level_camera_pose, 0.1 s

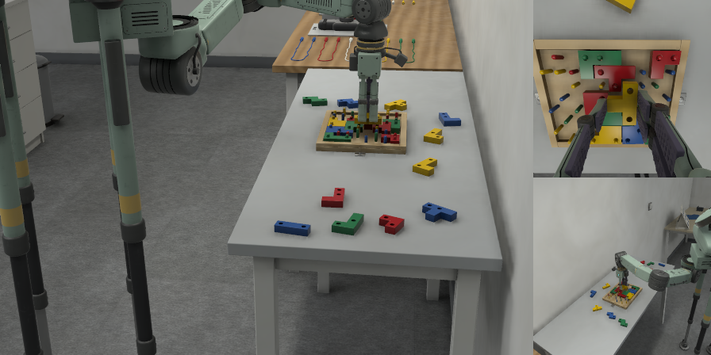R 229 593 1804, 0 100 0, -17 0 -99, 42. Base. Camera 662, -1 39 92, 100 2 0
R557648701500600500483500401042 B500500500

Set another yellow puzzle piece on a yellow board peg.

R557649701501600500483500401036
